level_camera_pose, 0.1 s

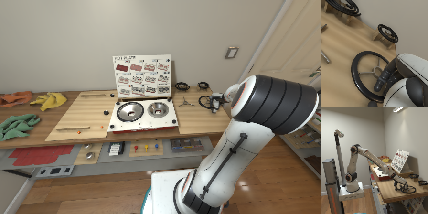R 408 616 592, 0 100 0, 15 0 99, 12, tips 24 43 155, 25 90 156, 9 62 106, -14 57 94, -30 55 85. Base. Head -5 45. Camera 622, 0 71 71, 100 0 0
R602654398500600500515500599012t500500500i500500500m500500500r500500500l500500500 B500500500 E500500

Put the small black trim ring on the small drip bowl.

R602654398500600500515500599005t500505500i500496501r500501499l501500500 E500499
